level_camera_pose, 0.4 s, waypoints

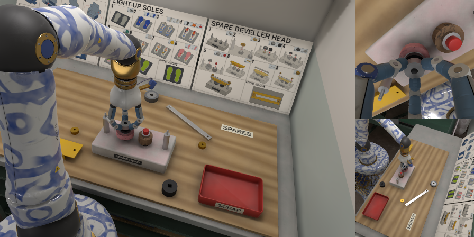R -83 603 612, 0 100 0, 16 0 -99, 23, tips 0 -20 146, 16 9 146, -17 10 146. Base. Camera 721, 9 67 73, 99 -13 0
R479651403500600500516500401023t500500500i500500500m500500500 B500500500

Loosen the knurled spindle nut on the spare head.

R479651403500600499558500419008t500511495i485491492m515491492
